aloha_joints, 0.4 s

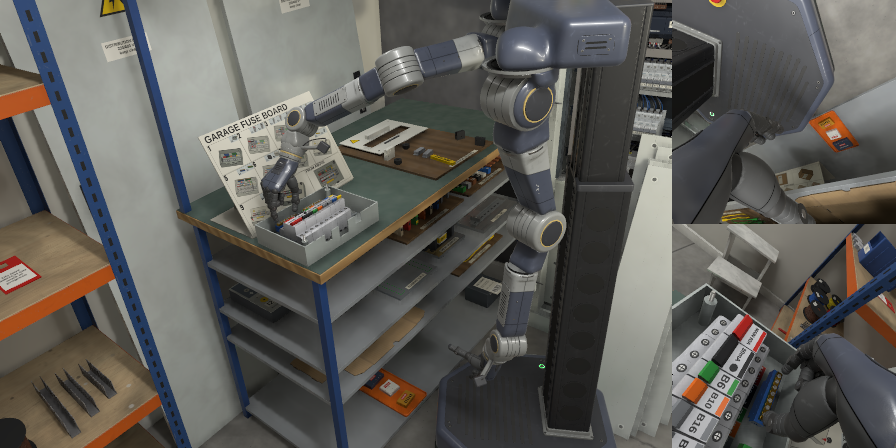R joints -34 86 122 45 -69 -56 -87, 632 21 929, 0 0 -100, 52 85 0, 31, tips 15 16 125, 15 81 126, 6 44 75, -10 40 66, -21 39 60. L joints 37 -10 2 17 70 -37 47, 171 93 513, 72 -58 -38, 49 6 87, 96, tips 15 12 123, 21 -106 124, 4 -106 125, -13 -107 122, -28 -104 102. Torso joints 661. Base. Camera 163 1231 1616, 23 -84 -50, -97 -21 -10
[0.654, -0.171, 0.041, 0.301, 1.224, -0.647, 0.819, 1.00, 0.015, 0.012, 0.123, 0.021, -0.106, 0.124, 0.004, -0.106, 0.125, -0.013, -0.107, 0.122, -0.028, -0.104, 0.102, -0.586, 1.501, 2.132, 0.785, -1.213, -0.981, -1.525, 0.33, 0.015, 0.016, 0.125, 0.015, 0.081, 0.126, 0.006, 0.044, 0.075, -0.010, 0.040, 0.066, -0.021, 0.039, 0.060, 0.661, 0.000, 0.000, 0.000]

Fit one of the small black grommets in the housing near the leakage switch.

[0.657, -0.164, 0.043, 0.289, 1.227, -0.646, 0.809, 1.00, 0.015, 0.012, 0.123, 0.021, -0.106, 0.124, 0.004, -0.106, 0.125, -0.013, -0.107, 0.122, -0.028, -0.104, 0.102, -0.591, 1.527, 2.156, 0.812, -1.238, -0.979, -1.532, 0.22, 0.015, 0.021, 0.125, 0.015, 0.073, 0.125, 0.006, 0.044, 0.075, -0.010, 0.040, 0.067, -0.021, 0.039, 0.060, 0.662, 0.000, 0.000, 0.000]
